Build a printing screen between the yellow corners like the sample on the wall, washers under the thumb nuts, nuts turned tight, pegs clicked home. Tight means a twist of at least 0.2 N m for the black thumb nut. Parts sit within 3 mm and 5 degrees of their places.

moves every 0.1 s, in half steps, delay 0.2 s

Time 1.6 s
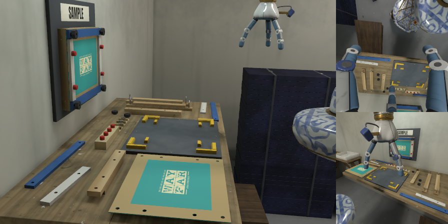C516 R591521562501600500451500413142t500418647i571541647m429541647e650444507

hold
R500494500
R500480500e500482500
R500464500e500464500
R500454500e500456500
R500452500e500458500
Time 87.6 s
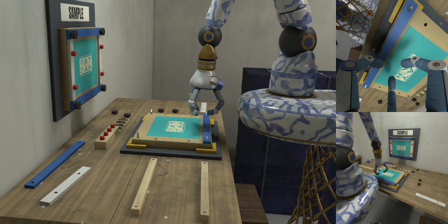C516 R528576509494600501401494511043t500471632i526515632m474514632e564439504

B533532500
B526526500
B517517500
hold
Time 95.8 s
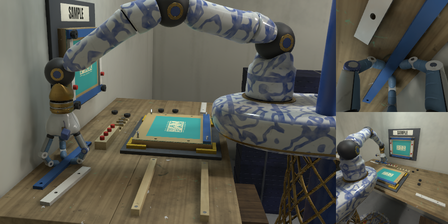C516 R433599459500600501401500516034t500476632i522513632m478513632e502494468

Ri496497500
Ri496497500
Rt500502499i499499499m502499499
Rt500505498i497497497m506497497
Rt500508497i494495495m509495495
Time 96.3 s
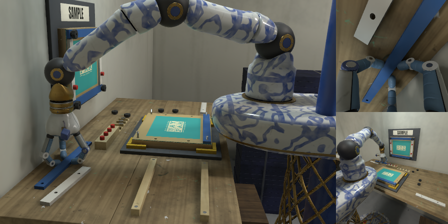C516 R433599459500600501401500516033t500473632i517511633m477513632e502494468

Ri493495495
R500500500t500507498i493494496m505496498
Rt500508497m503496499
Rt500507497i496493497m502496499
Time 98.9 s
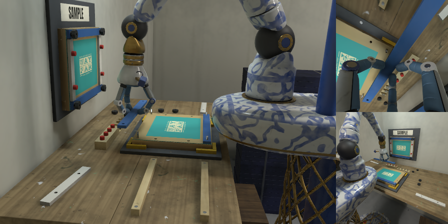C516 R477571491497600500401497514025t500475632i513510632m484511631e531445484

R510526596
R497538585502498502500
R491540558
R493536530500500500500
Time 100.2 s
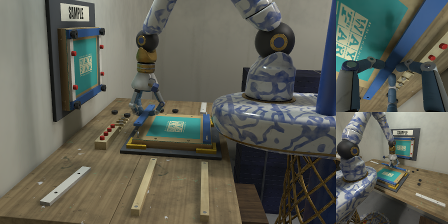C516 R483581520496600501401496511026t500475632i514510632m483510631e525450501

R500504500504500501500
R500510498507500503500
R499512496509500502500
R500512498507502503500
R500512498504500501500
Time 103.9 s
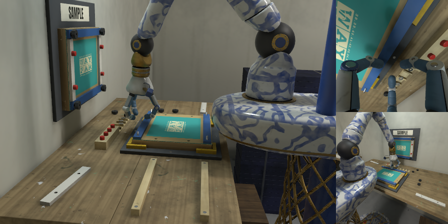C516 R476584521496600505401496511039t500472633i523513632m477513632e520453498

R419532521495500497500
R446538514
R473536506
R490522502
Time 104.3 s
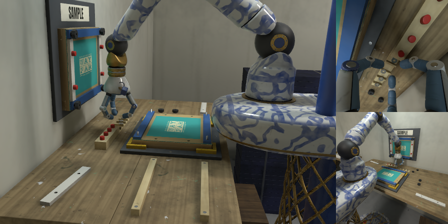C516 R457587526501600501401500512038t500473632i523513632m477513632e510466502

hold
hold
hold
hold
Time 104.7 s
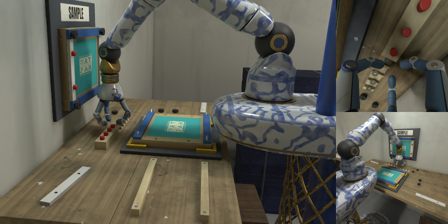C516 R453592527500600501401500511038t500473632i523513632m477513632e507472503

hold
hold
R502514500
R502528500
R500530502
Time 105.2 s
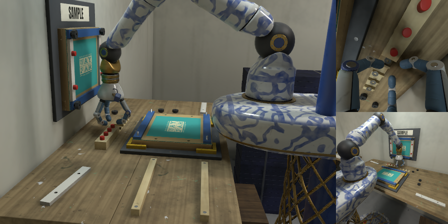C516 R454592527500600501401500511038t500473632i523513632m477513632e507472503

R500524502
R500514500
hold
hold
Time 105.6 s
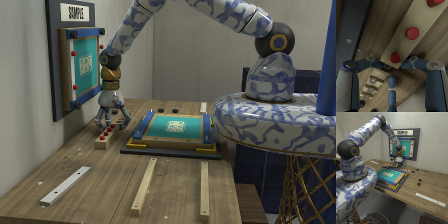C516 R454598527500600501401500511038t500473632i523513632m477513632e505475504

Rt500502500i498499500m502499500
R496500501t500504500i496498500m504498500
R492500500m504498500
Rt500504500i496498500m504498500
R498500500i496498500m504498500
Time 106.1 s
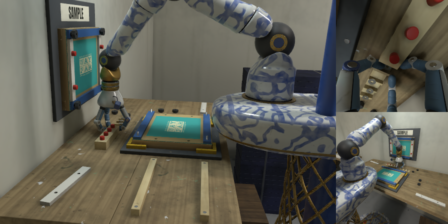C516 R453598527500600501401500511033t500476632i521512632m479512632e504476504

Rt500503500i496498500m504498500
Rt500503500i496498500m504497500
Rt500503500i496497500m504497500
Rt500503500i496497500m504497500
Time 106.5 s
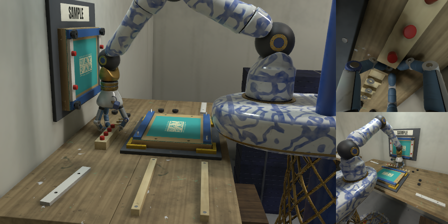C516 R453598527500600501401500511024t500479632i517510632m484510632e504476504

Rt500504500i496497500m504498500
Ri496498500m504498500
Rt500504500i496498500m504498500
Rt500504500i496498500m504498500
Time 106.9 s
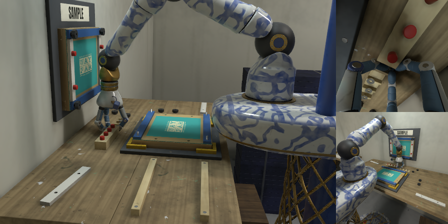C516 R453598527500600501401500511014t500483632i512507632m488507632e504476504

Rt500501499i498499498m502499498
R500502500t500502498i495497496m505497496
Ri495497495m505497495
Rm505497496
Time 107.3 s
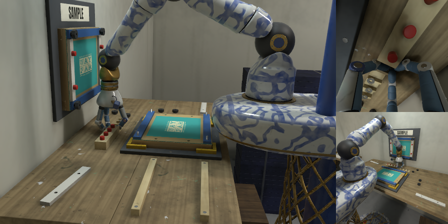C516 R453598527500600501401500511012t500485633i511506634m489507634e504476504

hold
hold
R502480500
R505458495
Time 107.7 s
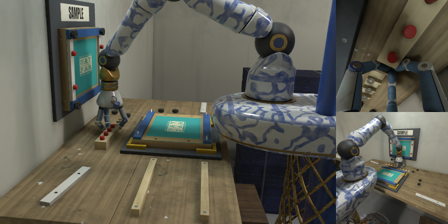C516 R453598527500600501401500511012t500484632i511506633m489506633e504476504

R514438480
R525428464
R537432446
R546446434
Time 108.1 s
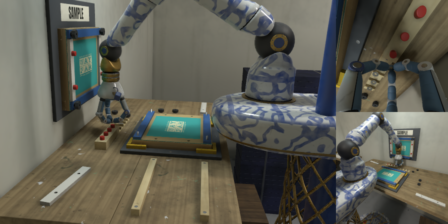C516 R455588525500600501401499511012t500484632i511506633m489506633e508470502

R551462425
R554474420
R557484419
R557494419
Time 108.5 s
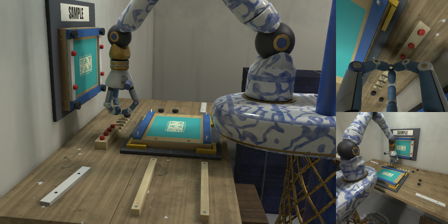C516 R465578510499600501401499511012t500484632i511506633m489506633e517457493

R554506422
R548516430
R534524449
R520526471i495498497
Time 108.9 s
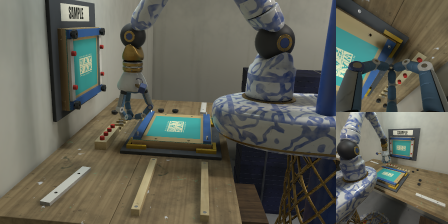C516 R477577492499600501401499511012t500484632i511506632m489506633e526450484

R508518488
hold
hold
hold
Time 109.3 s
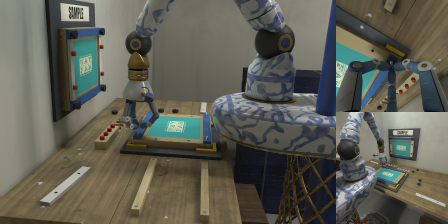C516 R480582487500600501401500511012t500484632i511506633m489506633e525451481

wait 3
R500506500
R498514500500500498500
R498516500
R498514500
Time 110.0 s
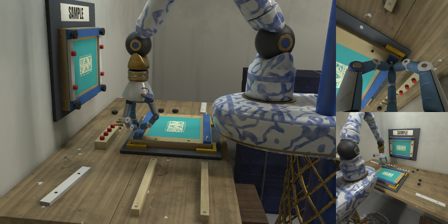C516 R480583487500600501401500511012t500484632i511506633m489506633e525451481

R500514500
R500512500
R500506500
hold
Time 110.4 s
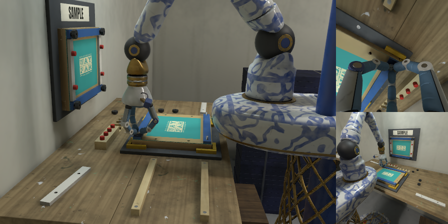C516 R480586487501600501401501512012t500484632i511506633m489506633e522453481

R500500502
hold
R500500500
hold
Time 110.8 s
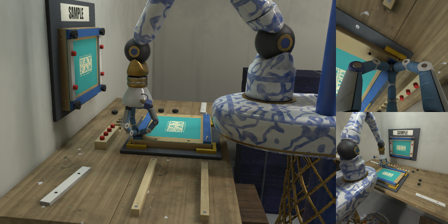C516 R480587487501600501401501511012t500484632i511506633m489506633e522454481

Rt500502499i498499499m503499498
R500504500t500499500i499500500m501500500
Ri501501500m499500500
Rt500498500i502501500m498501500
Rt500496500i505503500m495503500
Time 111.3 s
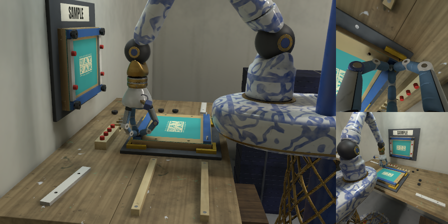C516 R480587487501600501401501511012t500484632i511506633m489506633e521454481

Ri505503500m494504500
Rt500498500
hold
Ri501501500
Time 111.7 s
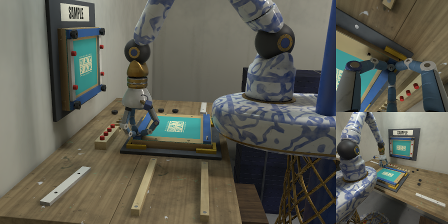C516 R480587487501600501401501511020t500480632i515508633m485508633e521454481

R500492500
R500476502
R497468513
R491470531500502500500
